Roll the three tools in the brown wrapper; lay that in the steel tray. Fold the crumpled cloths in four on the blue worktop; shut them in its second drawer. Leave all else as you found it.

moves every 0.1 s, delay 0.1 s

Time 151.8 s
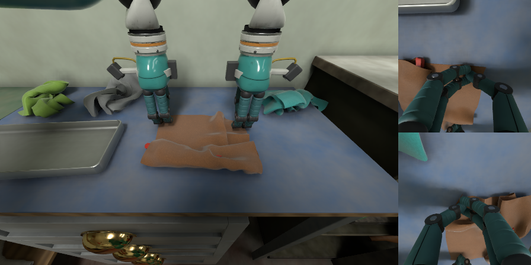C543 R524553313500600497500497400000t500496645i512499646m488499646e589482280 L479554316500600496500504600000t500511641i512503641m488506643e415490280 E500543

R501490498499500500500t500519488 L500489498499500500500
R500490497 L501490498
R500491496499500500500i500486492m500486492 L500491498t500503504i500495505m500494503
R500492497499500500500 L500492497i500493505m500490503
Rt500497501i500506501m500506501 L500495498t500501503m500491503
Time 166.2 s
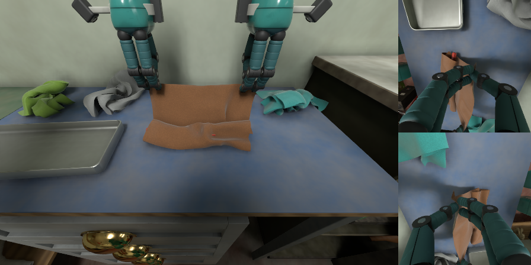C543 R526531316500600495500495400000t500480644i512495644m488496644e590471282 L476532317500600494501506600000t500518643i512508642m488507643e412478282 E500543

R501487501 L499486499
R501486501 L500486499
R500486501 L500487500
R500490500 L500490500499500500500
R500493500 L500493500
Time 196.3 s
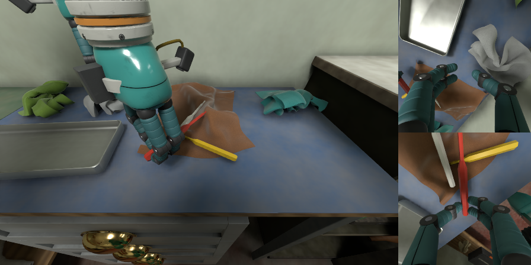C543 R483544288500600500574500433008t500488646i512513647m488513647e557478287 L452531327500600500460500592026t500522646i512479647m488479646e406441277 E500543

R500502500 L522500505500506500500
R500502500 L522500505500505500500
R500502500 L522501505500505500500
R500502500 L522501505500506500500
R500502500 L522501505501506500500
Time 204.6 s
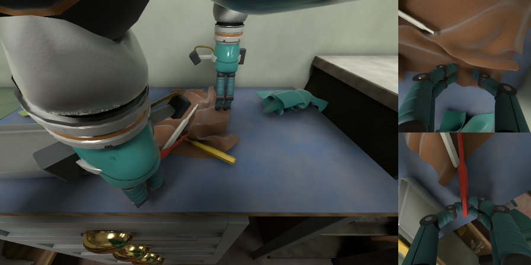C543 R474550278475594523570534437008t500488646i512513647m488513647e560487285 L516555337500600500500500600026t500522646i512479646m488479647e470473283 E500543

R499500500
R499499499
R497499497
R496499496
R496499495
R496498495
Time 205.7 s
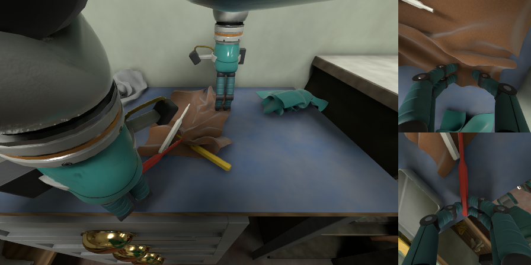C543 R471549274475594523570534437008t500488646i512513647m488513647e555488285 L516555337500600500500500600026t500522646i512479646m488479647e470473283 E500543

R498499498
hold
Lm500500501
hold
Li500501501
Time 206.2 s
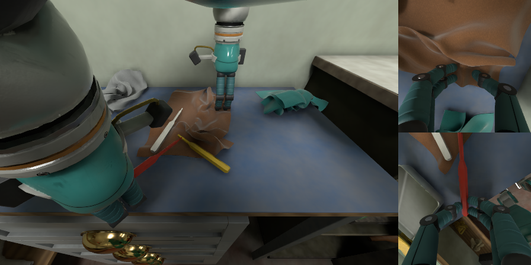C543 R470549273475594523570534437008t500488646i512513647m488513647e555488285 L516555337500600500500500600026t500522645i512478646m488479646e470473283 E500543

hold
hold
R503497501
R506492501
R511487502499500499500
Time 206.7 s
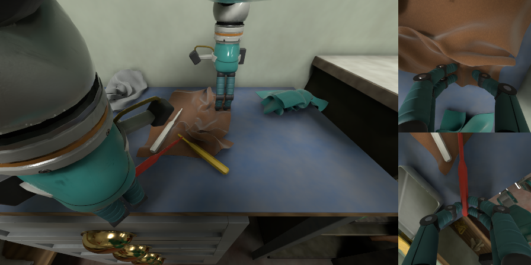C543 R471548273475594523570534437008t500488646i512513647m488513647e555487285 L516555337500600500500500600026t500522645i512479647m488479647e470473283 E500543

R515486503498500498500 Li500501500
R519487504497502497500
R521490504496505497500
R522494504495507497500
R523496504494508497500
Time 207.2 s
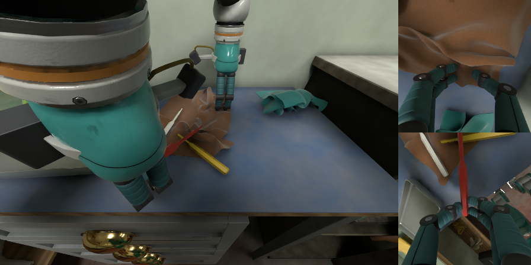C543 R481541275480596519567527431008t500488646i512513647m488513647e564482286 L516555337500600500500500600026t500522645i512479647m488479647e470473283 E500543

R525497504495508497500
R525498504495508497500
R524498505495508497500 Li500501499m500499500
R524498505495508497500
R525499504495508496500
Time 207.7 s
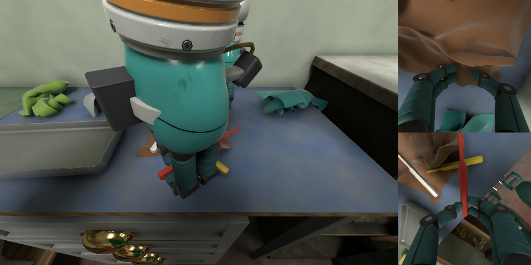C543 R493540277487598513558518420008t500488646i512513647m488513647e573480285 L516555337500600500500500600026t500522645i512479646m488479646e470473283 E500543

R525499503495508497500
R524500503496508498500 Li500499501
R525501502497509498500
R525502501497509498500
R525503500498509498500
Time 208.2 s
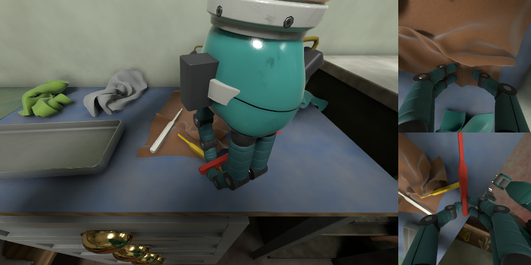C543 R507540278493600507545509411008t500488646i512513647m488513647e584479283 L516555337500600500500500600026t500522645i512480646m488479646e470473283 E500543

R525504500498509499500 Lm500500501
R525504500498509499500
R524504500499508499500
R524504499499508499500
R525504499498509498500
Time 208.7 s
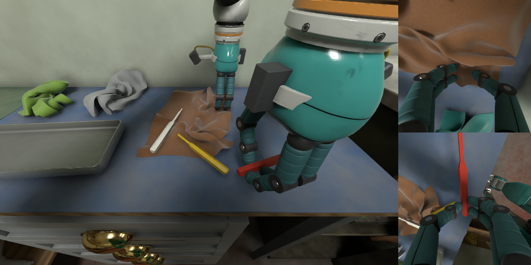C543 R522542277496600505529506404008t500488646i512513647m488513647e599479276 L516555337500600500500500600026t500522645i512480647m488479647e470473283 E500543

R525504500498509498500
R525504500498509499500 Li500498500m500501500
R525503500498509499500
R525504500499509499500
R524504500499509499500
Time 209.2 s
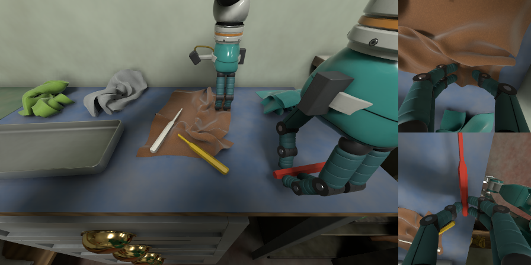C543 R534544277498600502513502401008t500488646i512513647m488513647e608477271 L516555337500600500500500600026t500522645i512479646m488479646e470473283 E500543

R522506500498509499500 Li500499501m500501501
R519508500498508499500
R515513500499505499500
R511516500 L500504500
R505515500500501500500
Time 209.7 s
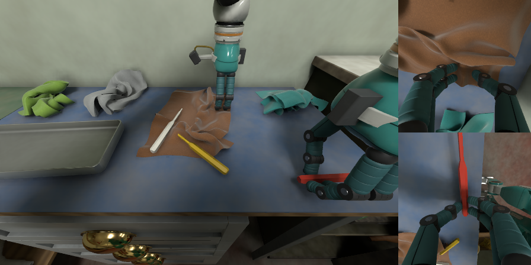C543 R545550276500600500501500400008t500488646i512513647m488513647e617478263 L516555337500600500500500600026t500522645i512479647m488479647e470473283 E500543

R502512501
R500507501
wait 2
Li500498500
Rt500512495i500492497m500491497
R500500500t500504498i500497499m500497499
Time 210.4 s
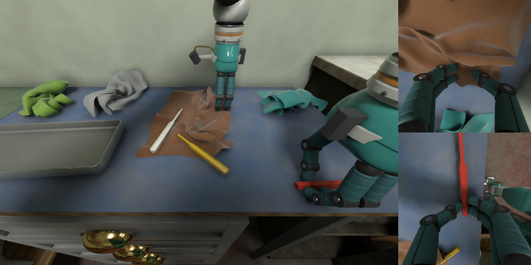C543 R545553277500600500500500400008t500488646i512513647m488513647e617480262 L516555337500600500500500600026t500522645i512479647m488479647e470473283 E500543

Rt500499500i500501500m500501500
Rt500498500i500502500m500502500
Rt500497500i500503500m500503500
Rt500496500i500504500m500504500 Lm500501500
Rt500493500i500505500m500505500 Li500500501
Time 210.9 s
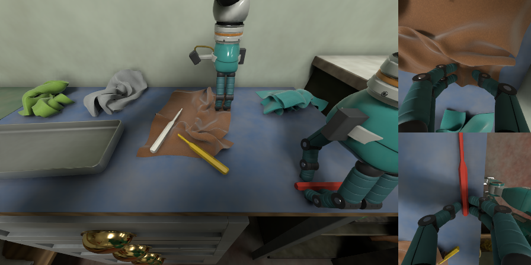C543 R545553277500600500500500400016t500484646i512516647m488516647e617480262 L516555337500600500500500600026t500522645i512478647m488479647e470473283 E500543

Rt500495499m500504499 Lm500501500
Lm500501500
Lm500500499
Lm500499500
Lm500499500
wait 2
R500495501 L500499501
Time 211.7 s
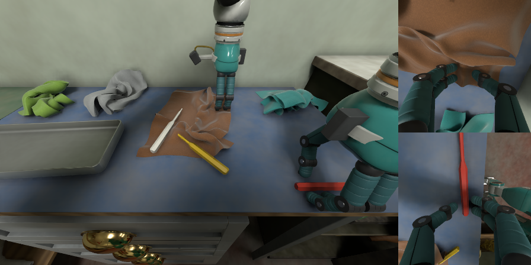C543 R545553277500600500500500400025t500479645i512520647m488520646e617480262 L516555337500600500500500600026t500522645i512479647m488479646e470473283 E500543

R500489501 L500493500
R499484501 L500485500
R497481501500501500500 L498479499i500501499
R493483504500504500500 L495480496500499500500
R488487506500508500500 L491483495500498500500
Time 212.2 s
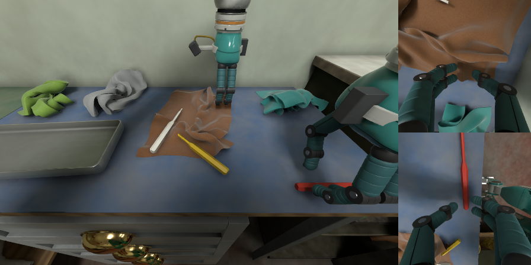C543 R544545277500600500498500400025t500479645i512520647m488520646e616475263 L515548337500600500500500600026t500522645i512479647m488479646e465465285 E500543

R484492508499512500500 L486489493499496500500
R481496509499514500500 L482492491499494500500e476479505
R479498510500515500500 L480494489500493500500e475478503
R479498510500515500500 L479495488500493500500e474480502
R479498510500514500500 L478496488499493500500e475483501
